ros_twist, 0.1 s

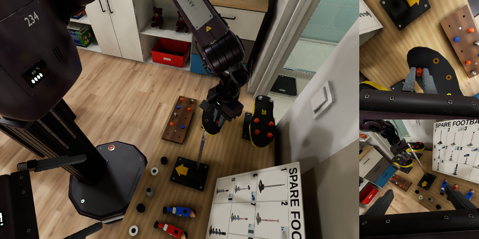R 370 -241 334, 53 64 -56, 56 -76 -32, 110. L 591 114 149, 1 0 -100, -74 67 -1, 14. Base. Camera 550 -282 669, -15 57 -81, 97 25 0

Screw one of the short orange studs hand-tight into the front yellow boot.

right_twist: {linear: {x: 0.000, y: 0.000, z: 0.000}, angular: {x: 0.00, y: 0.00, z: 0.00}}
right_gripper: {position: 0.110}
left_twist: {linear: {x: 0.003, y: -0.003, z: -0.001}, angular: {x: 0.00, y: 0.00, z: 0.00}}
left_gripper: {position: 0.029}
cmd_vel: {linear: {x: 0.000, y: 0.000}, angular: {z: 0.00}}
